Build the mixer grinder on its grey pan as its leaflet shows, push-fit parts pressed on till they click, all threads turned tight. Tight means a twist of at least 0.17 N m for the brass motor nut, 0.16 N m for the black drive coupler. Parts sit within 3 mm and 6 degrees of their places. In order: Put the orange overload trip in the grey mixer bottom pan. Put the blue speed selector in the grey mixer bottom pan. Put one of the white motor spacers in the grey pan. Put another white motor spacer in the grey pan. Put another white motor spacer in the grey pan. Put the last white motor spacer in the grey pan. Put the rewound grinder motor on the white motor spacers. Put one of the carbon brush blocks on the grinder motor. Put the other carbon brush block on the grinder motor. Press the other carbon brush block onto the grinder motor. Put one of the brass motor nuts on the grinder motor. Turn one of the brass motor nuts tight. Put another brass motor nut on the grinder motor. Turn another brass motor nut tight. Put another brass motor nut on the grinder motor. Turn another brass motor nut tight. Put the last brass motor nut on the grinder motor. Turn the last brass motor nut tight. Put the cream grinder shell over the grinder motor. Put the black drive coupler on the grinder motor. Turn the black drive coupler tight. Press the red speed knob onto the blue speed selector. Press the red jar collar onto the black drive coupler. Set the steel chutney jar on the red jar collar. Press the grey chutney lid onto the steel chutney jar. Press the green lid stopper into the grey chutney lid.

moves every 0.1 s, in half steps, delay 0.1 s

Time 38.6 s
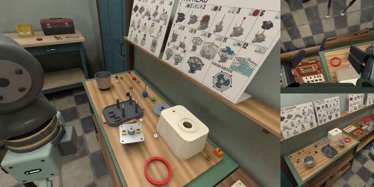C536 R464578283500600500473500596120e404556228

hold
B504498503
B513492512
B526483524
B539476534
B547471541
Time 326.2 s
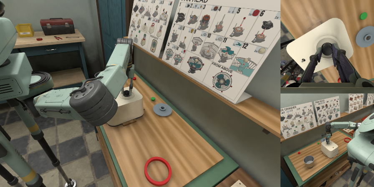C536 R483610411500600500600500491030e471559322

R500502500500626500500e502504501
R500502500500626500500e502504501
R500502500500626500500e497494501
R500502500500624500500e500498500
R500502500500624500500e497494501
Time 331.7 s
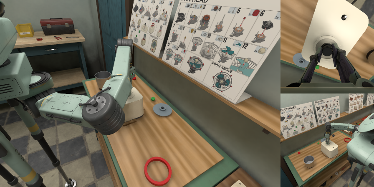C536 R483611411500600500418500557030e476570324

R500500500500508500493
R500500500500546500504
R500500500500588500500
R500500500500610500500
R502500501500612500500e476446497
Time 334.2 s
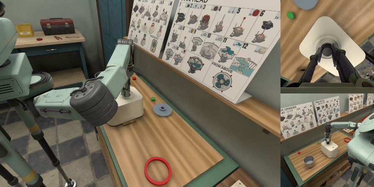C536 R483611412500600500457500410029e471559323

R500500500500616500500e494492498
R500500500500606500500e496492499
R500500500500570500500
R500500500500528500500
hold
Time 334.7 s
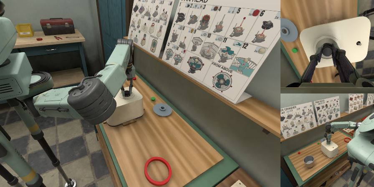C536 R483611411500600500404500471029e470558322

hold
R500500500500500500510
R500500500500500500508
hold
hold
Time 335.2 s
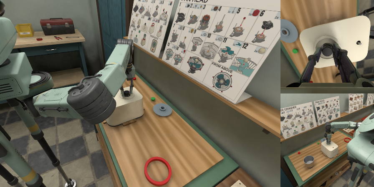C536 R483611411500600500404500471037e470557322

R500500500500492500500
R500500500500454500500
R499500502500412500500
R500500500500388500500e525554506
R500500500500386500500
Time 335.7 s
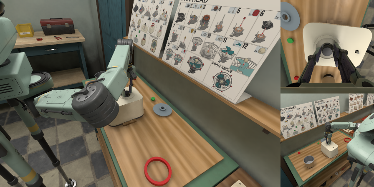C536 R483611412500600500424500435037e472561323

R500500500500386500500e510522503
R500500500500388500500
R500500500500384500500e499496502
R500500500500386500500
R500500500501386498500e496492499
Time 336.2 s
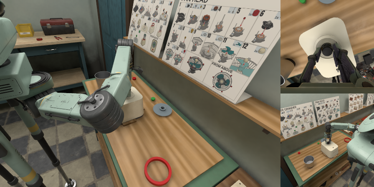C536 R483611412500600500518500402037e475568323

R500500500500386500500
R500500500500386500500e498494499
R500500500500386500500e501502503
R500500500500386500500e497494497
R500500500500386500500e502506501
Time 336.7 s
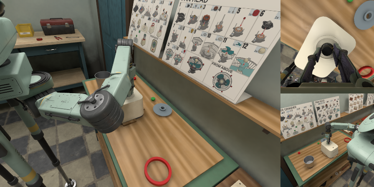C536 R483611411500600500594500465037e475568324

R500500500500386500500e498496499
R500500500500384500500e499498497
R500500500500386500500e496490499
R500500500500386500500e501502498
R500500500500384500500e500500500
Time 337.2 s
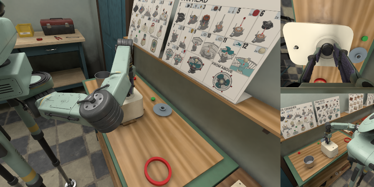C536 R483611412500600500578500563037e475568323

R500500500500386500500e502506501
R500500500500386500500e500500500
R500500500500386500500e502504501
R500500500500388500500e498496499
R500500500500384500500e501502503
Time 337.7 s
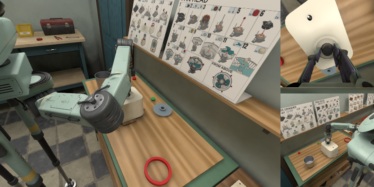C536 R483611412500600500486500599037e475568323

R500500500500384500500e500498500
R500500500500394500500
R500500500500432500500
R500500500500474500500
hold
